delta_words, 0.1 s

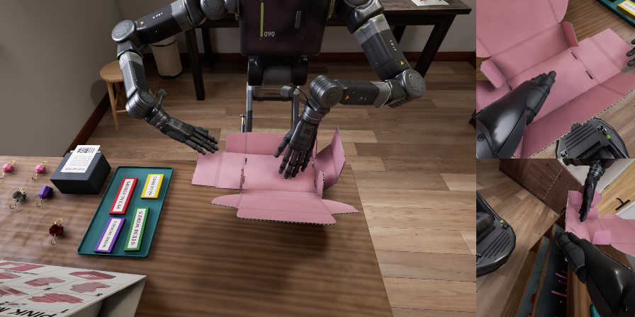R -195 673 672, 10 99 -3, 97 -11 -21, 28, tips 55 104 74, 26 143 97, 5 150 107, -18 145 97, -40 123 85. L 131 632 629, -27 85 46, 21 -41 89, 30, tips 55 -104 75, 27 -144 97, 4 -153 102, -18 -145 97, -40 -122 86. Base. Camera 1454, -3 74 67, 100 4 0

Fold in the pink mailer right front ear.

R right 10 down 15 away 59 tipaway 0 open 1t500500500i500500500m500503496l500500500 L right 4 down 13 away 7 tipaway 6 ccw 1 tipright 1 close 15i500501499m486512510r499506506l500500499 B500500500
